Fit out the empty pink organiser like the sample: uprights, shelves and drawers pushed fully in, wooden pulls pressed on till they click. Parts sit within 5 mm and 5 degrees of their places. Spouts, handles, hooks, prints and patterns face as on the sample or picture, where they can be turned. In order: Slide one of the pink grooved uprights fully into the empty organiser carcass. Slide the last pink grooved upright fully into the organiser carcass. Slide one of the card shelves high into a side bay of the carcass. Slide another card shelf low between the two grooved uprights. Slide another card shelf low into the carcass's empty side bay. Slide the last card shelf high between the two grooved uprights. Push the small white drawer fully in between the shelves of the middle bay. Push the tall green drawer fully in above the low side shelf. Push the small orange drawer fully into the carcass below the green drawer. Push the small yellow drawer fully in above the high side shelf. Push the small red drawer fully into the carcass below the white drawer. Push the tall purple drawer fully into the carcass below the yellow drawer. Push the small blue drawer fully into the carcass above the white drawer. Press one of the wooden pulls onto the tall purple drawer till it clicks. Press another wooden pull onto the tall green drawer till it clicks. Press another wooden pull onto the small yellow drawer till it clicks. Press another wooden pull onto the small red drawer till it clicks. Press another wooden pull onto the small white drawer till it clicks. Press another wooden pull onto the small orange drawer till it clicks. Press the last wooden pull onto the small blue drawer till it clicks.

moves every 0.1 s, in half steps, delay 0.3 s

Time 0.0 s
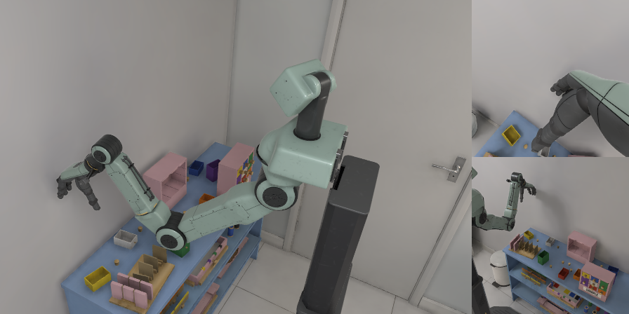C534 R387737521500600500408500539115t519487648i527625649m505626650r484626645e468747501

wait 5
Ri498500500m500490500r500497500
Ri496500500m500464493r500471500
Ri494500499m501438468r501436480
Ri494500499m502442451r502431450
Rm504466450r503455442
Rr502485460
hold
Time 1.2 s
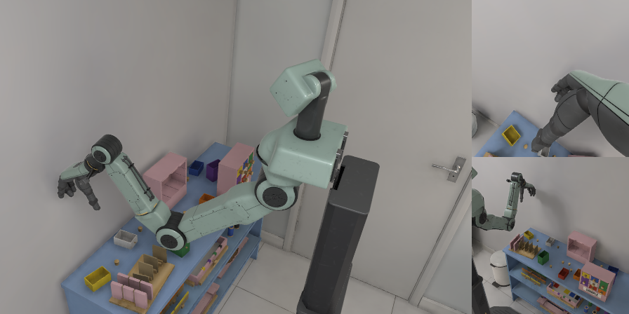C534 R387737521500600500408500539092t519487648i522624649m504573631r484576636e468747501

Rm500499497r500499493
Rm500500499r500501494
Ri500498501m500500499
R504504499500498500500t500503501i500490502r500501498
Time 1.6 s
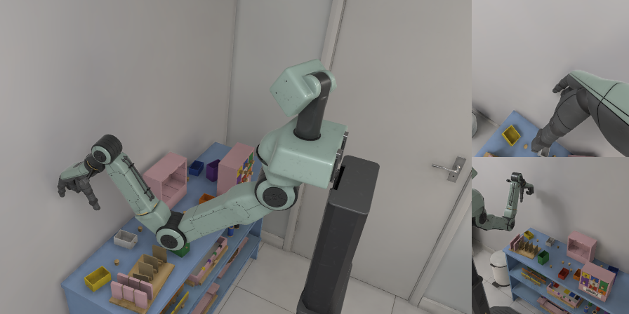C534 R387737521500600500408500539082t519487648i519625648m508552591r487547585e468747501

R510508497502492500500t500507501i500486502
R519516495504484503500t500510501i500486501
R530526490504476503500t500511501i500489500
R538534487506472503500t500510500i500490500
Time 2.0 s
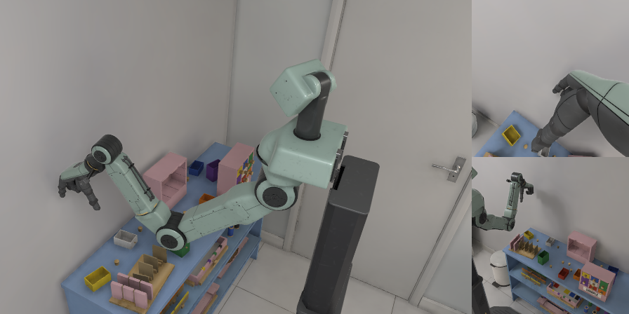C534 R388737521500600500407500537078t520488648i519618650m508552590r487549580e469748501

R542536488505470505500t500511500i500490500
R542538488505468505500t500510500i500490500
R542538488506466503500t500510500i500489500
R542538488506468503500t500510500i500489500
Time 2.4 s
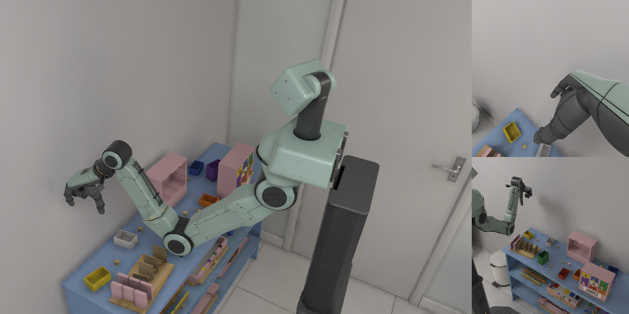C534 R394743518497600504402496520056t520502649i520603650m508552590r487549580e478757501

R542538488506468503500t500509500i500489500
R542536488505468505500t500509500i501489500
R542536488505468505500t500510500i501489500
R542538488506468503500t500511500i501493500
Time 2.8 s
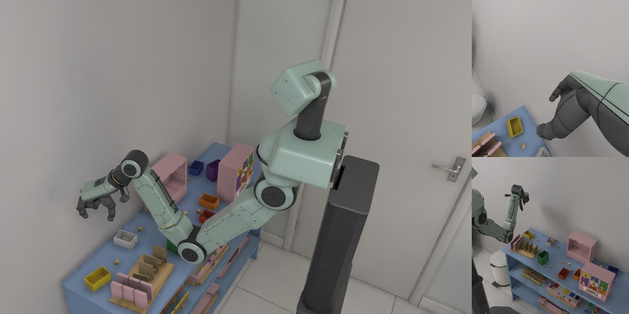C534 R404752516492599508400493494037t520515649i520589650m508552590r487549580e489765501

R542538488506468503500t500511500i501493500
R542536488506468503500t500511500i500496500
R544536488506470503500t500501499i500497499
R544538488505468505500t500509497i501490497m500500498r500500499
